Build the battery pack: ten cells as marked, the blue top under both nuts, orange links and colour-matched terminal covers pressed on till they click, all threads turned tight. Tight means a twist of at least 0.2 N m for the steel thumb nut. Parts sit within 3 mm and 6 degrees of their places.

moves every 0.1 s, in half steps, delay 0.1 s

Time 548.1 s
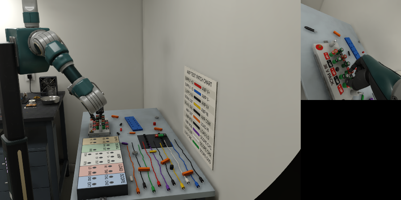C515 R425638665515598489576496565011t515529625i515566626m506543574r490540566l478540559e437589580

R562486479500478500500
R586496474498470499500
R598502470498466499500
R598508470499466502500
R598510470499466502500
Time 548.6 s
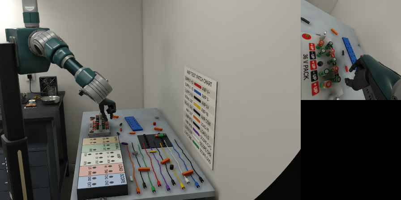C515 R446636658517598491558497581011t515529625i515566626m506543574r490540566l478540559e446572566

R598508470500464500500
R598508470500464500500
R599508468500466500500
R593508470499468502500e517446494
R586508474499468502500e521452506
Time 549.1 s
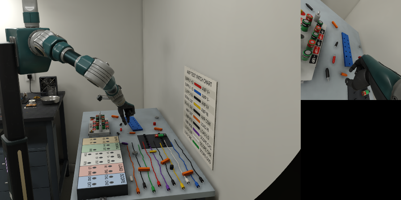C515 R472639650518598496530499595011t515529625i515566626m506543574r490540566l478540559e450554556

R573506479500474500500e524456516
R556504483501480498500
R543502485500484500500
R538504485500484500500
R542504486498484499500e507500514
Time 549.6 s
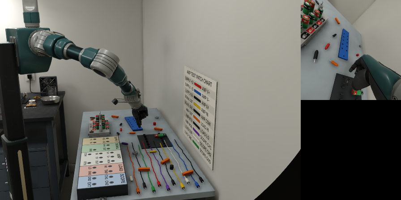C515 R490640644518598499511499599011t515529625i515566626m506543574r490540566l478540559e455544559

R547506489498482499500e499524508
R551508486500480500500e493540506
R553508485500480500500e494544510
R554514483500478500500e497544523
R556522483500476500500
